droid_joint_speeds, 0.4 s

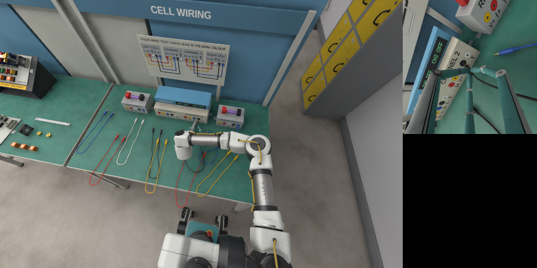R joints 96 -2 -107 88 -149 83 106, 683 154 49, 85 -4 -52, -52 2 -85, 5, tips 0 -8 199, 8 4 199, -9 4 200. Torso joints 282. Base. Camera 124 11 988, 47 10 -88, 20 -98 0

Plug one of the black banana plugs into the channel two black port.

[-0.01, 0.00, 0.00, -0.04, 0.00, -0.03, -0.03, 1.00, 0.000, 0.000, 0.000, 0.000, 0.000, 0.000, 0.000, 0.000, 0.000, 0.000, 0.000, 0.000, 0.000]
